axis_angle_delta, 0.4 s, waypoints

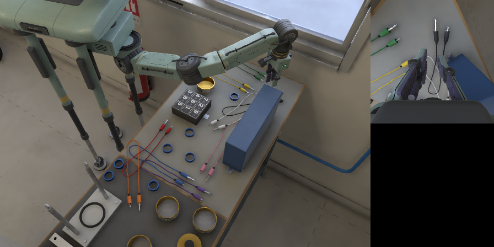R 861 46 1012, 3 0 -100, 62 -79 2, 21. Base. Camera 808 -895 1963, -20 54 -82, 95 31 -3

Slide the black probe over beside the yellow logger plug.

position: 1.9 0.3 -4.6; rotation: -0.05 -0.21 0.98 4.6
base: 0.0 0.0 0.0
